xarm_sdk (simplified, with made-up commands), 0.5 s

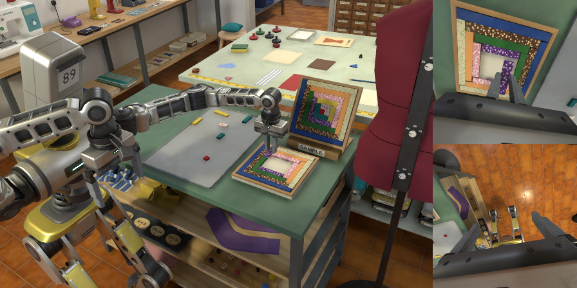R 394 -86 369, 0 0 -100, 0 -100 0, 110. L 441 549 98, 0 0 -100, -100 -1 0, 18. Base. Camera 1002 -487 927, -51 65 -56, 82 57 -8
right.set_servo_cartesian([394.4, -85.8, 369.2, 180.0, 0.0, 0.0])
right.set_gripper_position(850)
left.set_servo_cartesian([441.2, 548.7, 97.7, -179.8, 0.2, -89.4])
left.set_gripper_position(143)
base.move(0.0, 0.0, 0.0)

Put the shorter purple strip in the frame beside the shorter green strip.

left.set_servo_cartesian([424.4, 557.7, 38.3, -186.9, 0.2, -89.5])
left.set_gripper_position(4)
